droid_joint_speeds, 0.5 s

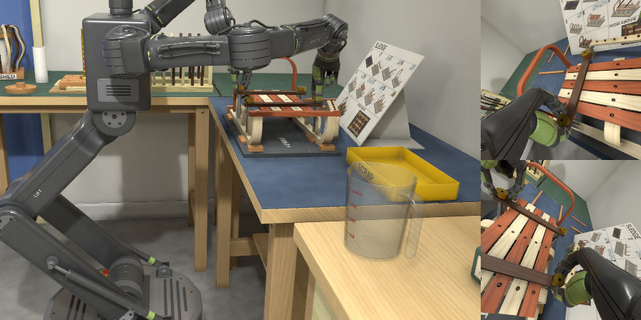R joints 98 32 -90 70 118 -67 -42, 573 -106 974, 0 -1 -100, 25 97 -1, 20, tips 14 30 124, 24 65 125, 6 65 125, -10 40 61, -21 40 55. L joints 131 10 -113 120 99 -91 145, 372 60 975, 0 1 -100, -69 -72 0, 20, tips 16 -29 124, 24 -64 126, 6 -64 125, -10 -41 62, -21 -40 56. Torso joints 344. Base. Camera 120 -1477 1264, 16 93 -33, 99 -16 4

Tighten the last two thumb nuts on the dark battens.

[0.46, 0.08, -0.58, 0.69, -0.98, 0.44, 2.40, 0.94, 0.000, 0.000, 0.000, 0.000, -0.004, -0.001, 0.000, -0.002, 0.000, 0.000, 0.000, -0.004, -0.002, 0.001, -0.006, -0.01, 0.57, 0.00, 0.46, -0.71, 0.62, -1.24, 0.95, 0.000, 0.000, 0.000, 0.000, 0.000, 0.000, 0.000, 0.000, 0.000, 0.000, -0.002, -0.007, -0.002, -0.002, -0.007, -0.003, 0.000, 0.000, 0.000]
